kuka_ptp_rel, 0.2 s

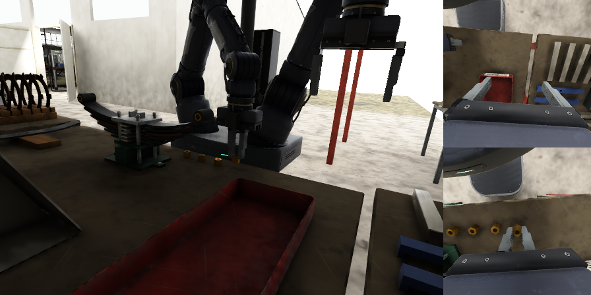R joints -66 54 -14 92 1 52 55, 309 169 47, 0 -1 -100, -1 100 -1, 18. L joints 11 4 -10 88 -18 81 -19, 376 424 233, 0 0 -100, 0 100 0, 110. Torso joints 443. Base. Camera 914 484 258, -82 -49 -28, -53 85 5

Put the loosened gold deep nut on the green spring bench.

R: PTP_REL {A1 0.46, A2 1.22, A3 0.19, A4 0.48, A5 0.20, A6 -1.85, A7 -0.07}
R: GRIP(12.4)
